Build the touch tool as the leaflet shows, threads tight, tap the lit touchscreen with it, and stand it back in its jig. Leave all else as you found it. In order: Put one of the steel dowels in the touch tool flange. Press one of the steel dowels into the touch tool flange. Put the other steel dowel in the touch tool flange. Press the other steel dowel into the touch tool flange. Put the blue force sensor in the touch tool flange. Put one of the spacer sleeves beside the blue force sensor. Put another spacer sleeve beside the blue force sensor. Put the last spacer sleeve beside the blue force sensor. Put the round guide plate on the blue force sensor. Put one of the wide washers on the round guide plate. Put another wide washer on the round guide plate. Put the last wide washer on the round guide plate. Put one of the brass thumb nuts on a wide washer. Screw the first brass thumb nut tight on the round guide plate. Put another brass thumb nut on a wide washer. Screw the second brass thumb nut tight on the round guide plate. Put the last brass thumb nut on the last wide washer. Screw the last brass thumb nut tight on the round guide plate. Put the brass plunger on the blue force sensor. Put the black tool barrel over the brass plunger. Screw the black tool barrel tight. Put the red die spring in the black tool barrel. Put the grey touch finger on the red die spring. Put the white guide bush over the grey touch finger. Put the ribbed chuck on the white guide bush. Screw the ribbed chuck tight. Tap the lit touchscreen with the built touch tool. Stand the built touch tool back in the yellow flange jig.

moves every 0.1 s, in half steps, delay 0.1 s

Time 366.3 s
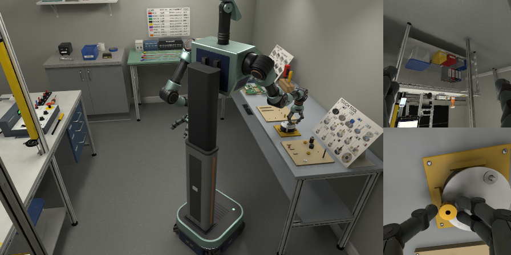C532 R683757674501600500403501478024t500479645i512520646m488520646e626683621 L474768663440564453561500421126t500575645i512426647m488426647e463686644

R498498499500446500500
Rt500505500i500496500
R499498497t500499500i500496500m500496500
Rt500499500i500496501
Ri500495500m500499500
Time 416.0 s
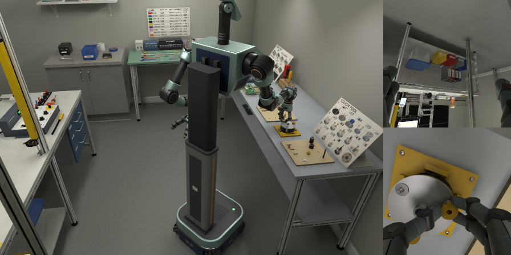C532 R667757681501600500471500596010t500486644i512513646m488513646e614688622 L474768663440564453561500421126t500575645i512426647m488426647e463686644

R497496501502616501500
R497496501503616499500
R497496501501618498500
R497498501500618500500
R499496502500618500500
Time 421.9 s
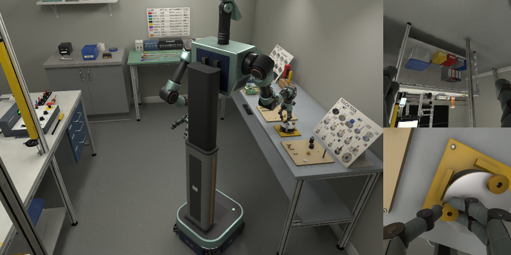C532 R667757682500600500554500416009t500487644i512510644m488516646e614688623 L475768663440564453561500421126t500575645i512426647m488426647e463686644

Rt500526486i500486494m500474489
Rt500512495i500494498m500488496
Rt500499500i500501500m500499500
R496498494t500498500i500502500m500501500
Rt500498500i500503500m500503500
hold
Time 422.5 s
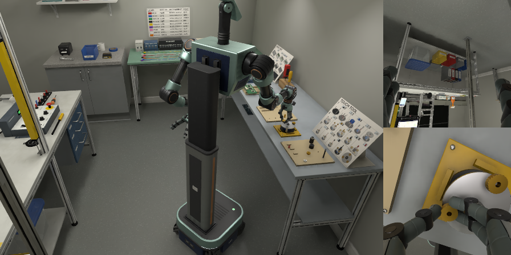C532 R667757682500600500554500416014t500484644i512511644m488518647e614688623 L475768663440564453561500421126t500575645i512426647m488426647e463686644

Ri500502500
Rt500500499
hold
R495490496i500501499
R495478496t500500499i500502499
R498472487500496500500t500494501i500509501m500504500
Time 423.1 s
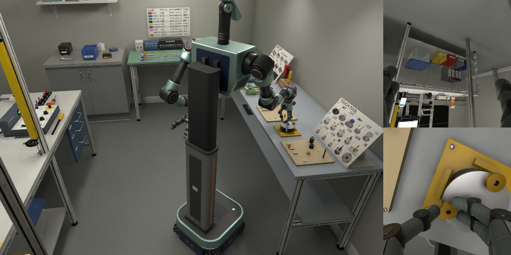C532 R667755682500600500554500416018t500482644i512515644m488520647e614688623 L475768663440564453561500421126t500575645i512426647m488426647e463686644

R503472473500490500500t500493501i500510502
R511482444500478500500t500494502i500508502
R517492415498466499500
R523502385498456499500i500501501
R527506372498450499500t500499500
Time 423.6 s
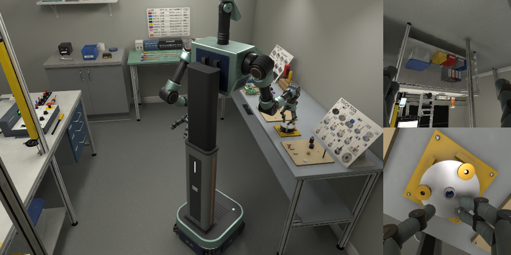C532 R670752666501600499572499430031t500475645i512524646m488523647e613694610 L474768663440564453561499421126t500575645i512426647m488426647e463686644

R528510364499448497500
R528514364498448499500
R527516367500448500500
R527518366498448499500
R524520369499448497500
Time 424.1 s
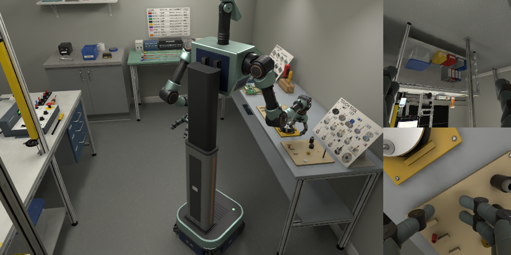C532 R679756628503600499597497475032t500475645i512524647m488524647e618695577 L475768663440564453561500421126t500575645i512426647m488426647e463686645

R524520375501450498500
R523520385500456500500
R517518407500464500500
R512516434498474499500
R508516452498482499500
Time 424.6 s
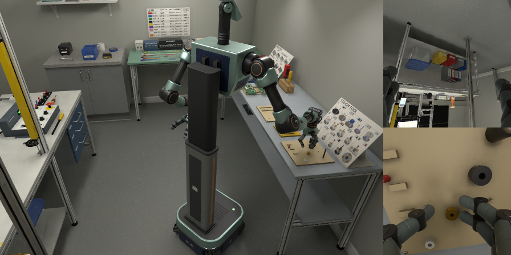C532 R684761604503600500600497506032t500475645i512524647m488524647e623685554 L475768663440565453561500421126t500575645i512426647m488426647e463686645

R505512472500490500500
R503510484501494498500
R501506492
hold
hold
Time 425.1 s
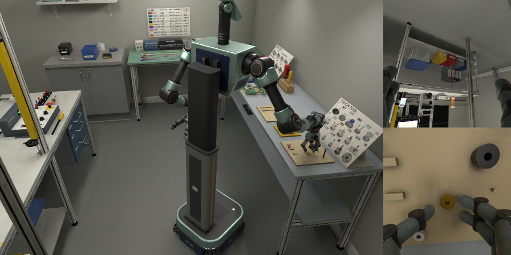C532 R685764600504600500599496512032t500475645i512524647m488524647e623684552 L475768663440564453561500421126t500575645i512426647m488426647e463686644

hold
R497498501
hold
R497498503
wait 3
R499510502
R501522503499498502500
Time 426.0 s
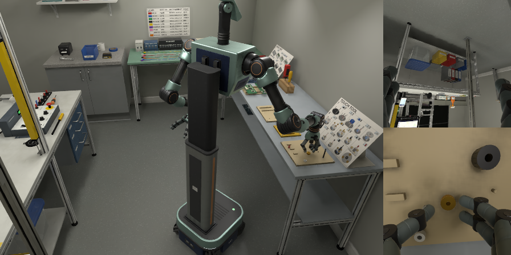C532 R685764601504600500599496512032t500475645i512524647m488524647e622685553 L474768663440565453561500421126t500575645i512426647m488426647e463686644

R501524503
R499518502
hold
R498502499
hold
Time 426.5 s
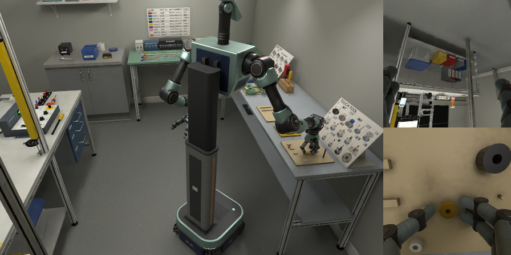C532 R685769601503600500599497512032t500475645i512524647m488524647e622686556 L475768663440564453561500421126t500575645i512426647m488426647e463686644

Rt500504500i500495500m500495500
hold
Rt500504500i500495500m500495500
Rt500504500i500495500m500495500
Rt500504500i500495500m500495500
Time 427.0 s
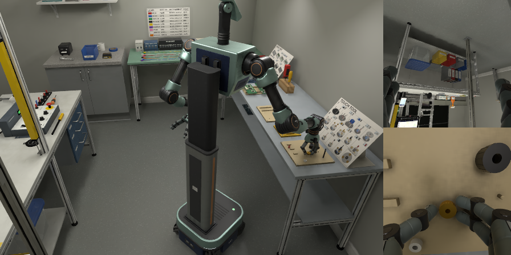C532 R685769601503600500599497512022t500479645i512518647m488518647e622686556 L475768663440564453561500421126t500575645i512426647m488426647e463686644

Rt500504500i500495500m500495500
Rt500504500i500495500m500495500
Rt500499500i500499500m500495500
Rt500503499i500497499m500498499
Rt500509497i500493497m500494497
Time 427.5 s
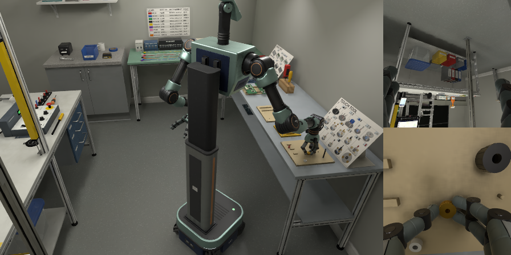C532 R685769601503600500599497512016t500481645i512515647m488513647e622686556 L474768663440565453561500421126t500575645i512426647m488426647e463686644

Rt500515494i500489495m500491495
Rt500511496i500492497m500493497
Rt500510496i500492497m500492497
hold
Rt500510496
Rt500511496
hold
Ri500491497m500491497
Rt500512496
hold
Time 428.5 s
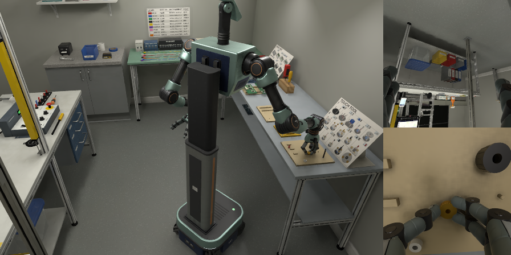C532 R685769601503600500599497512012t500484645i512513646m488513646e622686556 L475768663440564453561500421126t500575645i512426647m488426647e463686644

R500498500t500512495
Ri500490496m500490496
Rt500513494
R498498499i500489496m500489496
R498496499
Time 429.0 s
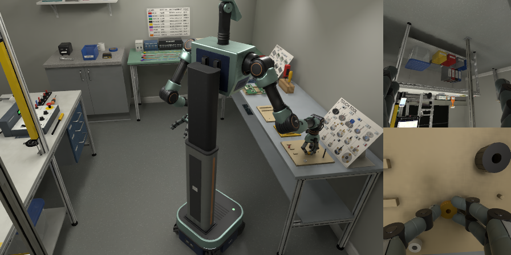C532 R685769601503600500599497512012t500485645i512513646m488513646e622686556 L475768663440564453561500421126t500575645i512426647m488426647e463686644

R497488501500496500500
R495478507500488500500t500513494m500488495
R492472523500464500500t500514494i500488495
R489472538500438500500
R486474552500418500500
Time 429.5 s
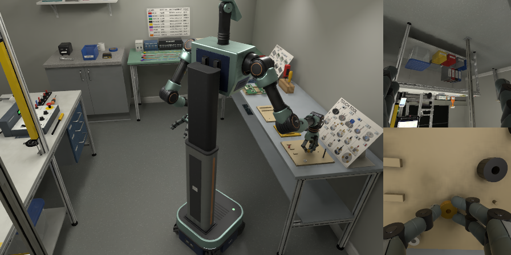C532 R684764605503600501593497536011t500485645i512513646m488513646e622686556 L475768663440565453561500421126t500575645i512426647m488426647e463686644

R485476556500410500500
R484478558500408500500
R484480558500406500500
R484482558500406500500
R483482555498406499500
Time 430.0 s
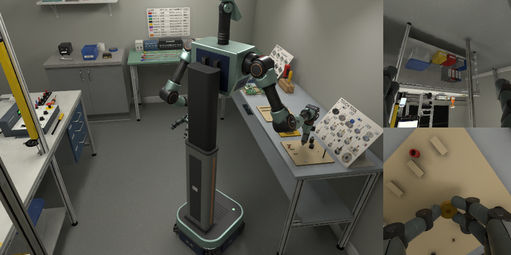C532 R680759621501600503529497596011t500485645i512513646m488513646e620691565 L475768663440565453561500421126t500575645i512426647m488426647e463686644

R483484555498406499500
R485484556500408500500
R484484558500404500500
R485486556498406499500
R483486555498406499500
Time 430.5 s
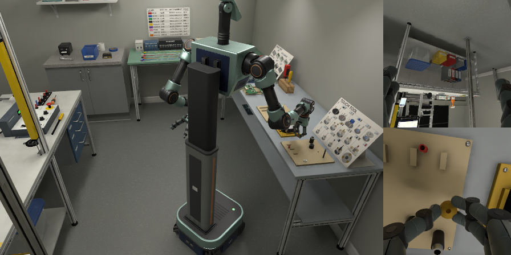C532 R676755636499600502448498585011t500485645i512513646m488513646e618695579 L475768663440564453561500421126t500575645i512426647m488426647e463686644

R482486557500404500500
R485486556500408500500
R484488558500406500500
R485490556498404499500
R484490554498406499500
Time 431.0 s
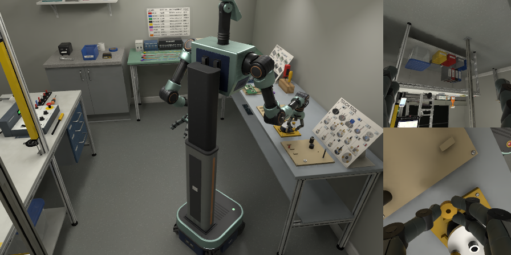C532 R672753649498600501404498527011t500485645i512513646m488513646e616696594 L474768663440564453561500421126t500575645i512426647m488426647e463686644

R485490556500406500500
R483492555500408500500
R486498548500420500500
R489500538500434500500
R492502525501454498500
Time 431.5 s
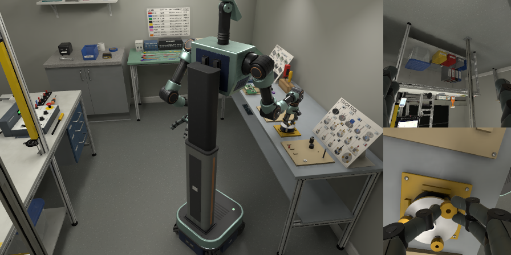C532 R669752662498600498411497455011t500485645i512513646m488513646e613694607 L474768663440564453561500421126t500575645i512426647m488426647e463686644

R494504513501474498500
R497504503500490500500
hold
hold
hold
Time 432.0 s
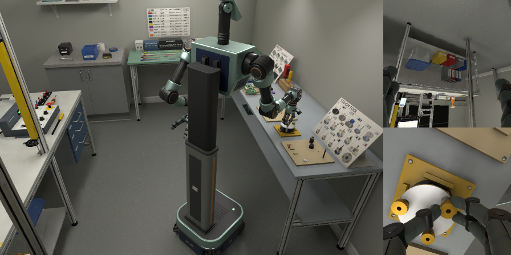C532 R668753664498600498417498445011t500485645i512513646m488513646e613694609 L474768663440564453561500421126t500575645i512426647m488426647e463686644

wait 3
R499498496
hold
R499498497500498500500
hold
hold
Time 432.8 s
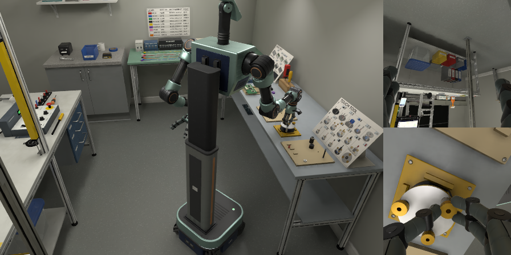C532 R668753664498600498417498444011t500485645i512513646m488513646e613694609 L474768663440564453561500421126t500575645i512426647m488426647e463686644

R500500500499500502500
R503504503499500504500
R504504501499500504500
R500504500
R499506497
